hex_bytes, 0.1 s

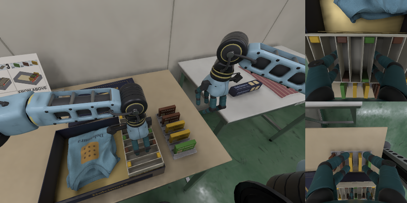R 204 365 327, -1 100 -1, 29 0 -96, 29, tips 18 -23 132, 19 23 131, -19 22 131, -19 -23 131. L -51 456 231, 0 100 0, -30 0 95, 68, tips 19 41 131, 19 -43 131, -19 -43 131, -19 41 131. Base. Head -17 46. Camera 555, 0 72 69, 100 0 0

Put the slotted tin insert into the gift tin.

800800800800800800BBF8008008008008008008008008008008008008007FF821800800800861800800800800800800800800800800800800800800800800800
